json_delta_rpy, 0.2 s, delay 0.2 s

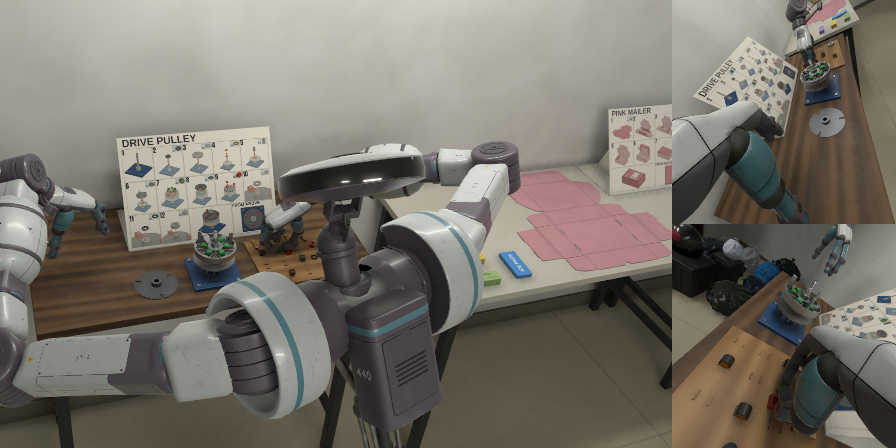R 648 -286 20, 2 2 -100, 34 94 2, 0, tips 24 42 134, 27 71 136, 9 54 93. L 783 217 152, 0 0 -100, -23 97 0, 119, tips 22 14 152, 30 -129 154, 5 -130 155. Camera -622 759 1326, 58 -57 -59, -62 -77 13

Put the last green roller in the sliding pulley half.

{"right": {"position": {"x": 0.0, "y": 0.0, "z": 3.2}, "thumb": {"thumb_x": 0.0, "thumb_y": 1.0, "thumb_z": -0.4}, "index": {"index_x": 0.0, "index_y": -1.1, "index_z": -0.4}, "middle": {"middle_x": 0.0, "middle_y": -0.5, "middle_z": -1.0}}}
